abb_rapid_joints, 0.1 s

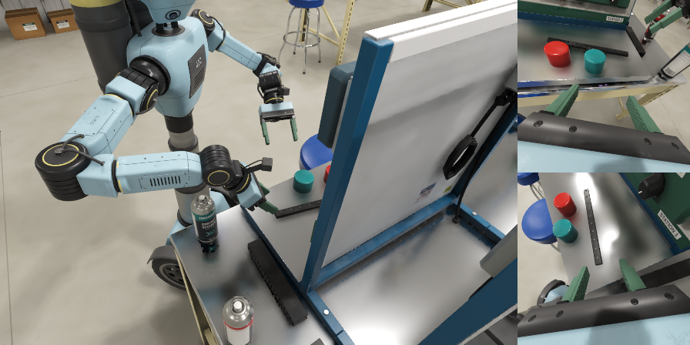R joints -23 91 20 117 -85 49 -7, 438 -383 148, 52 34 -79, 54 -84 -1, 55. L joints 51 23 -64 118 -137 58 19, 417 -86 118, 38 -74 -56, -89 -45 -1, 86. Torso joints 324. Camera 530 -920 793, -16 69 -71, 97 24 2
T_ROB_R: MoveAbsJ [-22.9,91.0,20.2,116.6,-85.4,49.2,-7.4], vmax, fine, tool0;
T_ROB_R: g_MoveTo 54.9;
T_ROB_L: MoveAbsJ [51.0,23.4,-64.4,117.7,-136.6,57.9,18.7], vmax, fine, tool0;
T_ROB_L: g_MoveTo 86.4;
Set_torso [324.1];

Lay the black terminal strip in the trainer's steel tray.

T_ROB_R: MoveAbsJ [-21.7,88.6,20.9,117.0,-86.6,52.1,-7.5], vmax, fine, tool0;
